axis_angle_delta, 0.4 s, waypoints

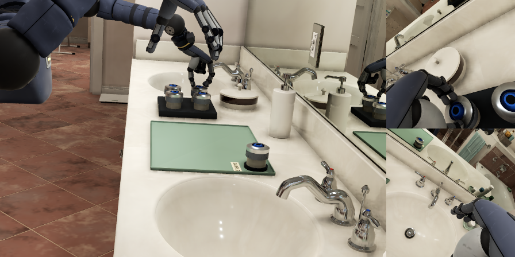R 391 -419 335, 0 0 -100, 98 -20 0, 96, tips 15 -12 123, 21 106 124, 4 106 125, -13 107 122, -28 104 102. L 612 399 90, 0 0 -100, -97 -22 0, 32, tips 15 -23 124, 24 -71 125, 7 -70 124, -10 -40 66, -22 -40 59. Base. Camera 202 -1426 497, 21 93 -29, 98 -19 8

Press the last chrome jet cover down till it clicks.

right position: 0.0 0.0 0.0; rotation: -0.32 0.03 0.95 0.4
left position: 0.0 0.0 -1.6; rotation: -0.13 -0.80 0.59 0.4; thumb: 0.1 -0.3 0.0; index: 0.0 0.0 0.0; middle: 0.0 -0.1 0.1; ring: 0.0 0.0 0.0; little: 0.0 0.0 0.0
base: 0.0 0.0 0.0
